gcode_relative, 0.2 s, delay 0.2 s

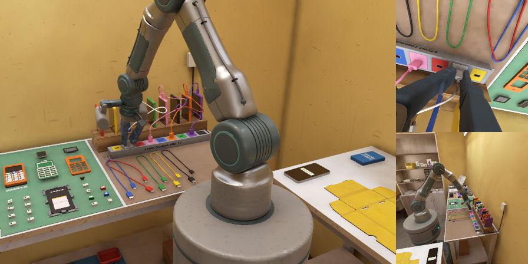R 507 316 51, 28 15 -95, -35 93 5, 14. Base. Camera -764 212 622, 91 -11 -39, -11 -99 3

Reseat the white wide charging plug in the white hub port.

G91 G1 X0.1 Y0.0 Z7.5 A0.0 B0.0 C0.0 S0.0
